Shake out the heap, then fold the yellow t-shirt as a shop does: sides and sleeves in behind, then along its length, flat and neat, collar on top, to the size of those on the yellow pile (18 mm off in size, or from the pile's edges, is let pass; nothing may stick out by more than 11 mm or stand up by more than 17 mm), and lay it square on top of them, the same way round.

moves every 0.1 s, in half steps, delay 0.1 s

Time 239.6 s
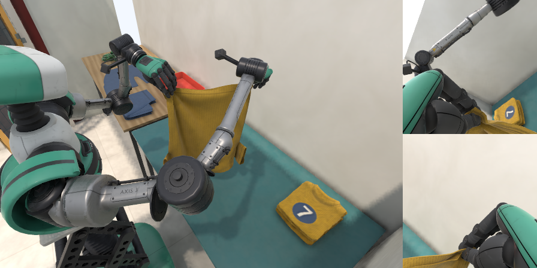C542 R541594419496588547554463575000t513542624i521548625m505552627r488547622l472549609e492591309 L471594404551585490445542572000t515460625i522449626m506451627r488453622l472451609e405637457

hold
R500502500
hold
hold
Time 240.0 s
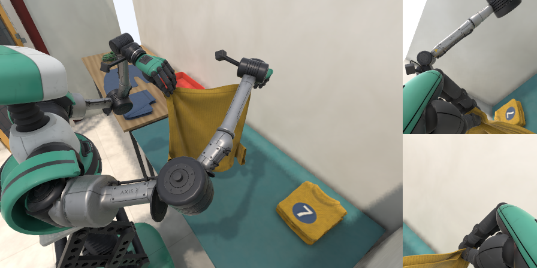C542 R541594419496588547553462576000t513542624i521548625m505552627r488547622l472549609e492592309 L471594404552585490445542572000t515460625i522449626m506451627r488453622l472451609e405637457

hold
hold
hold
hold
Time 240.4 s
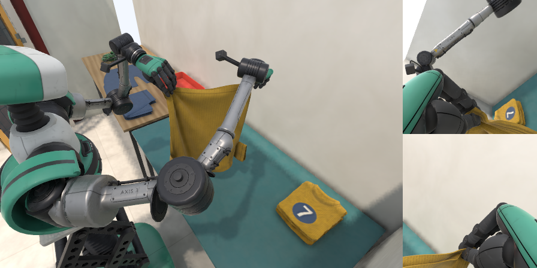C542 R541594419496588547553462576000t513542624i521548625m505552627r488547622l472549609e492592309 L471594404552585490445542572000t515460625i522449626m506451627r488453622l472451609e405637457

B505507500
B513519500
B521531500
B525536501
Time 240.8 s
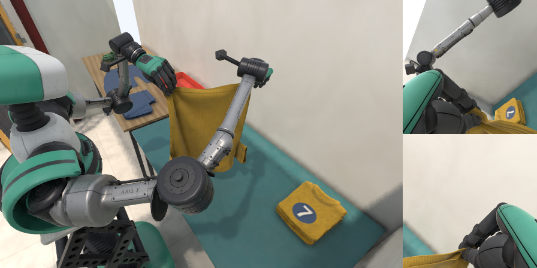C542 R541593421496588548553461575000t513542624i521548625m505552627r488547622l472549609e492592313 L471594405552585491445541572000t515460625i522449626m506451627r488453622l472451609e405637461

B524533501
R499504507498500501500 B517523500
B507510500
hold
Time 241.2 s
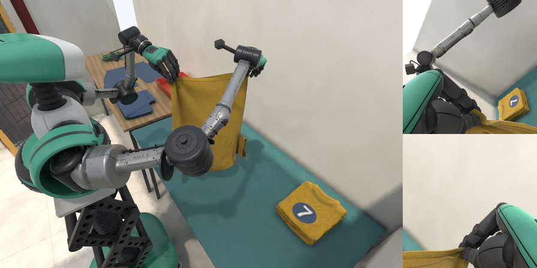C542 R542595444496589546553463576000t513542624i521548625m505552627r488547622l472549609e493591330 L472595429552585489445543571000t515460625i522449626m506451627r488453622l472451609e406637478

hold
hold
hold
hold
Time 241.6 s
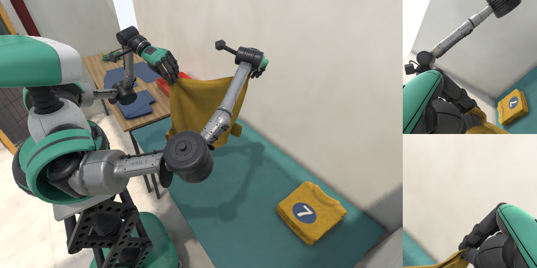C542 R542593438496588547554462575000t513542624i521548625m505552627r488547622l472549609e493591330 L472594422552585490445542572000t515460625i522449626m506451627r488453622l472451609e406637477

hold
hold
R499498489
hold
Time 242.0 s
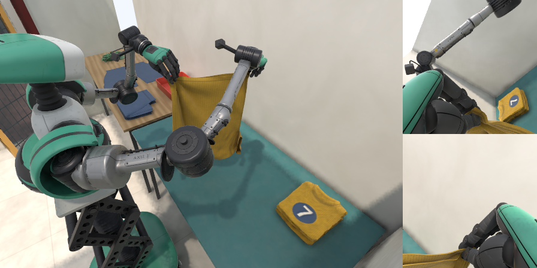C542 R542594442496589546554463576000t513542624i521548625m505552627r488547622l472549609e493591331 L472594426552585490445542572000t515460625i522449626m506451627r488453622l472451609e406637478

hold
hold
hold
Re500506504 L498500501e510498502
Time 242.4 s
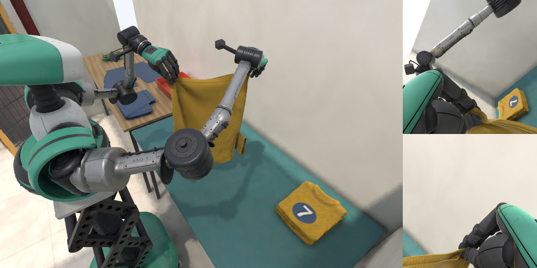C542 R542594440496588547554462576000t513542624i521548625m505552627r488547622l472549609e493591330 L472594425552585490445542572000t515460625i522449626m506451627r488453622l472451609e406637478

R498500496e501512506 Le517500503
Re500516509 L501500497e519502502
R500496500e501514511 Le521500503
Re500516513 Le523500502
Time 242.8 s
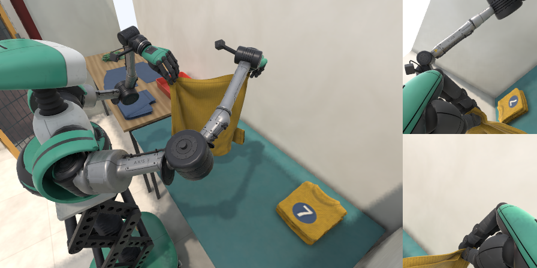C542 R542594440496588547554463576000t513542624i521548625m505552627r488547622l472549609e493594331 L472594425551585490445542572000t515460625i522449626m506451627r488453622l472451609e408637478

R498502501e500522513 L498500501e524504504
Re500522513 Le526502503
Re501522515 Le525502501
Re501520515 Le523502502
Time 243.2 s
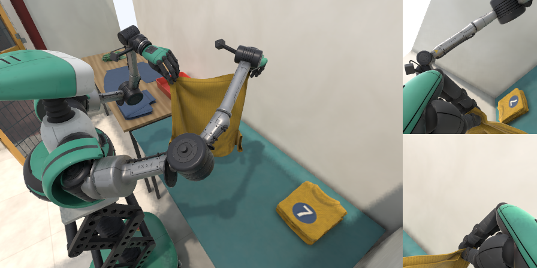C542 R542594441496588546554463576000t513542624i521548625m505552627r488547622l472549609e493598334 L472594425551585490445542572000t515460625i522449626m506451627r488453622l472451609e413638479

Re501520515 Le523502502
R500500500e500522518 Le523502502
Re501522520 Le522502500
Re500520518 Le520502499
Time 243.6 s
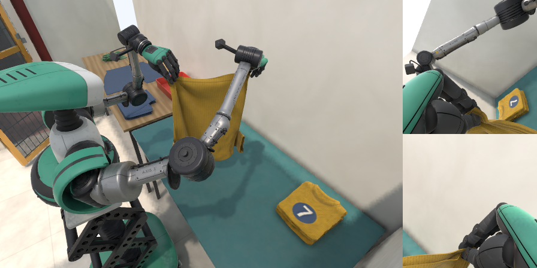C542 R542593440496588547554463576000t513542624i521548625m505552627r488547622l472549609e494605338 L472594425551585490444542572000t515460625i522449626m506451627r488453622l472451609e419640479

Re501518515 Le516502501
R497502499e500516513 L498502501e513502500
R500504500e499512512 Le512502501
R500504500e500512509
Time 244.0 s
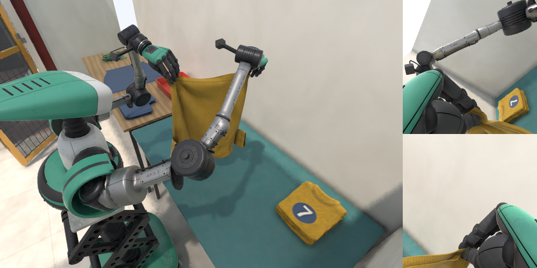C542 R542593441496588547554463576000t513542624i521548625m505552627r488547622l472549609e494608340 L472594425551585490444542572000t515460625i522449626m506451627r488453622l472451609e421640479

Re499506507 L500504500e506502499
Le501500502
hold
hold
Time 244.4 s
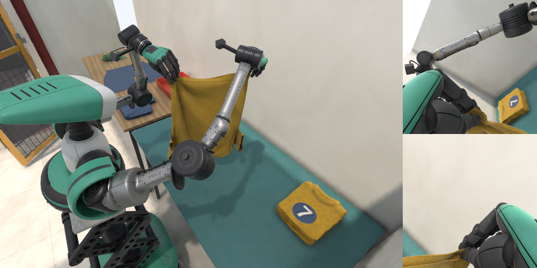C542 R542594441496588547554463576000t513542624i521548625m505552627r488547622l472549609e494610341 L472594425551585490444542572000t515460625i522449626m506451627r488453622l472451609e423641479

hold
hold
hold
hold
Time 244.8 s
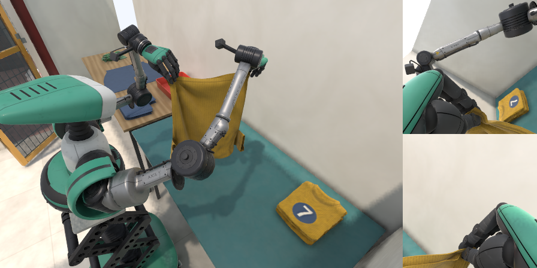C542 R542593441496588547553462576000t513542624i521548625m505552627r488547622l472549609e494610341 L472594425551585490444542572000t515460625i522449626m506451627r488453622l472451609e422640479

hold
hold
hold
hold
